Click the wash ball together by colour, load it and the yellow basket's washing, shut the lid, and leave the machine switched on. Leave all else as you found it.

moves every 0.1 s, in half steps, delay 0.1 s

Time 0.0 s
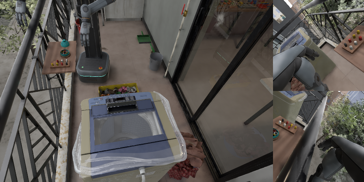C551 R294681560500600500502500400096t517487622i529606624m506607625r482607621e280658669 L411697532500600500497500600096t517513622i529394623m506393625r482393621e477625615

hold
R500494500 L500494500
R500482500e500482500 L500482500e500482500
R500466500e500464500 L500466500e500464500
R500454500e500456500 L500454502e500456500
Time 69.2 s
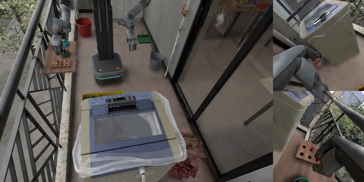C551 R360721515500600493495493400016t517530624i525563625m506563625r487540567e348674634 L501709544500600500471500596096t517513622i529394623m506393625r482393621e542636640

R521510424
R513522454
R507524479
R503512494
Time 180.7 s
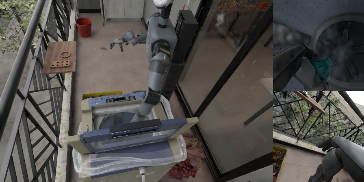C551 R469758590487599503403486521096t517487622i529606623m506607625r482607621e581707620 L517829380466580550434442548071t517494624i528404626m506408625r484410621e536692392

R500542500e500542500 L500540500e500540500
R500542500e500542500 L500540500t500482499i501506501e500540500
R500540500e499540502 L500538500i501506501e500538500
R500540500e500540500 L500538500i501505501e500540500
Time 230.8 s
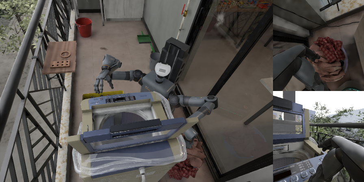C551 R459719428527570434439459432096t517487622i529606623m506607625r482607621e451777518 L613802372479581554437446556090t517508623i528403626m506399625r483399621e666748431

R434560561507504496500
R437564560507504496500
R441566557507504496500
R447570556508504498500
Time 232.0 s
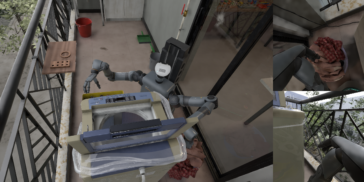C551 R429768464523579443429473435096t517487622i529606623m506607625r482607621e460813547 L613802372479581554437446556090t517508623i528403626m506399625r483399621e666748431

R467588548508506500500
R469590548510506499500
R469588548510508499500
R467588548510508499500
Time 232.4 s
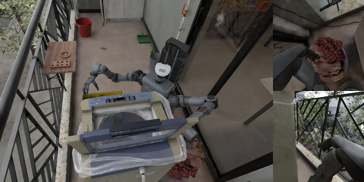C551 R422788475520582447425478437096t517487622i529606623m506607625r482607621e469824554 L613802372479581554437446556090t517508623i528403626m506399625r483399621e666748431

R468590550510506499500
R470590549510506497500
R467588548508508500500
R467588548508508500500
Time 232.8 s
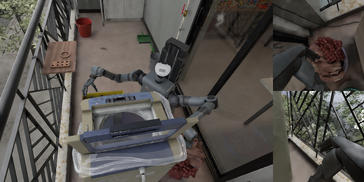C551 R414810487518586452421483441096t517487622i529606623m506607625r482607621e481833561 L613802372479581554437446556090t517508623i528403626m506399625r483399621e666748431

R467590548510508499500
R467590548510508499500
R468590550508506500500
R468590550508506500500
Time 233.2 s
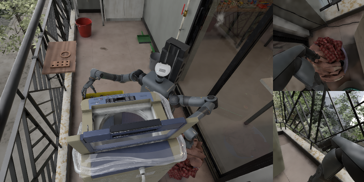C551 R406830498516589457418487444096t517487622i529606623m506607625r482607621e488837565 L613802372479581554437446556090t517508623i528403626m506399625r483399621e666748431

R469590548508508500500
R470590549510508499500
R473588553510508499500
R478588556513508501500
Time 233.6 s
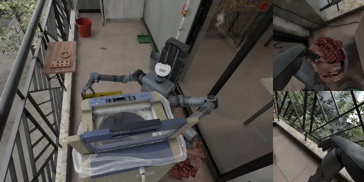C551 R400850510515591462415492448096t517487622i529606623m506607625r482607621e493839566 L613802372479581554437446556090t517508623i528403626m506399625r483399621e666748431

R482586557513508503500
R484586558513508503500
R487586561515506502500
R492584564518506504500
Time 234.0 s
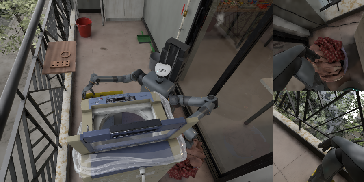C551 R396870523512595471413496452096t517487622i529606623m506607625r482607621e497840568 L613802372479581554437446556090t517508623i528403626m506399625r483399621e666748431

R497582565518508504500
R499580566518508504500
R502580568518506506500
R502580568518506506500
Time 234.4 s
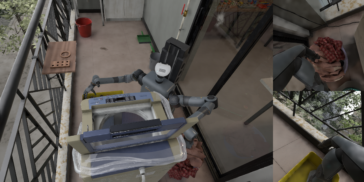C551 R396888538507598483410499456096t517487622i529606623m506607625r482607621e501841570 L613802372479581554437446556090t517508623i528403626m506399625r483399621e666748431

R503578565518506506500
R504562553516506504500
R502546539513504503500
R499522519
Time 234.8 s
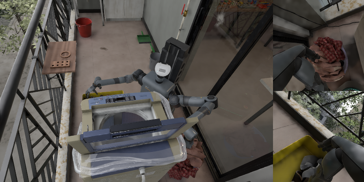C551 R396902551504600494409502459096t517487622i529606623m506607625r482607621e504842570 L613802372479581554437446556090t517508623i528403626m506399625r483399621e666748431

R499506504
hold
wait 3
R502500499
hold
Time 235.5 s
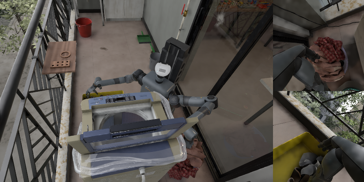C551 R396903551504600495409502459096t517487622i529606623m506607625r482607621e503842570 L613802372479581554437446556090t517508623i528403626m506399625r483399621e666748431

hold
R501506502
R501528504502504501500
R502556508505506505500
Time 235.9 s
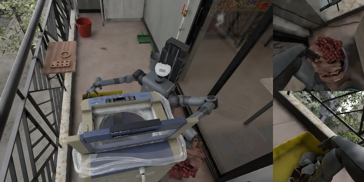C551 R397905552504600496408502461096t517487622i529606623m506607625r482607621e504843569 L613802372479581554437446556090t517508623i528403626m506399625r483399621e666748431

R505580509505508505500
R505596511505508505500
R502594508505504505500
R501584502
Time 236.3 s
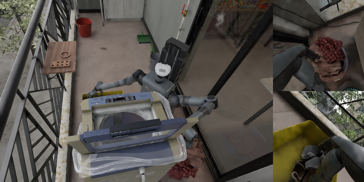C551 R397925554501600500406500465096t517487622i529606623m506607625r482607621e502846563 L613802372479581554437446556090t517508623i528403626m506399625r483399621e666748431

R500564500
R500546500
R500538500
R500534500
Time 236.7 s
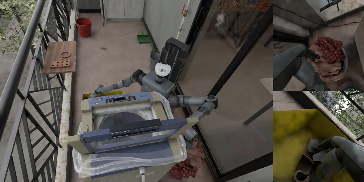C551 R397935554500600500406500465096t517487622i529606623m506607625r482607621e498846559 L613802372479581554437446556090t517508623i528403626m506399625r483399621e666748431

R500520500
hold
hold
hold
hold
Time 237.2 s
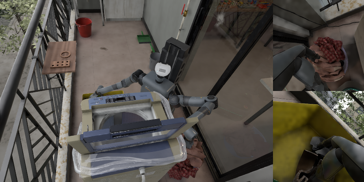C551 R397939554500600500406500465096t517487622i529606623m506607625r482607621e495846556 L613802372479581554437446556090t517508623i528403626m506399625r483399621e666748431

Rt501508501i500501499m500495500r500497500
Rt502514503i500498501m500491501r501491502
R500502500t502519504i499491503m500491501
Rt502518503i499491503m500492501r501491502
Rt502518502i499491502m500491500r501491501
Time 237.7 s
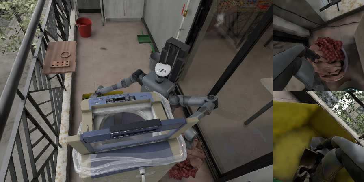C551 R397938554500600500406500465082t519500625i528599626m506598626r483598623e495846557 L613802372479581554437446556090t517508623i528403626m506399625r483399621e666748431

Rt503519501i499491502m500491500r501491501
Rt503519501i499491502m500491500r501491501
Rt503518500i499491501m500491499r501491500
Rt502518499i499491501m500491499r501491500
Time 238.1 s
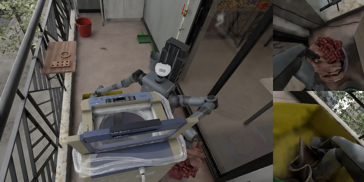C551 R397938554500600500406501465055t521516626i527588628m506587626r484587624e495846557 L613802372479581554437446556090t517508623i528403626m506399625r483399621e666748431

Rt502518499i499491501m500491499r501491500
Rt502517498i499491500m500492499r501491499
Rt502517497i499491500m500492498r501491499
Rt502517496i499491500m500492498r501491499
